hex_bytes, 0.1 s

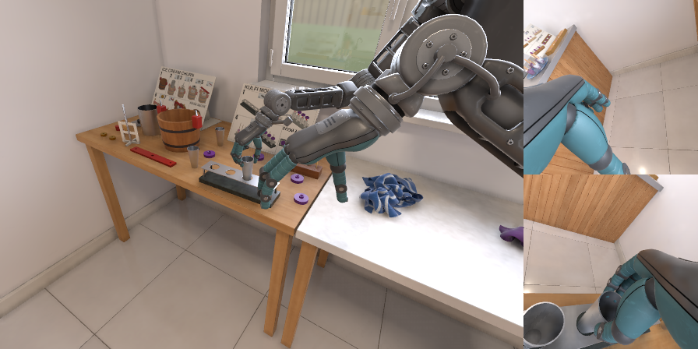R -25 429 753, -2 100 0, -89 -1 -45, 37, tips 16 19 124, 24 71 125, 6 71 125, -10 42 57. L 79 225 303, 0 100 0, 100 0 -1, 96, tips 15 12 123, 21 -106 124, 4 -106 125, -13 -107 122. Base. Camera 562, 3 54 84, 100 -6 0

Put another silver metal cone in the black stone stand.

8047FE86A800800800C4C80080080080080C80A800800800800808810800800800800800800000800800800800800800800800800800800800800800800
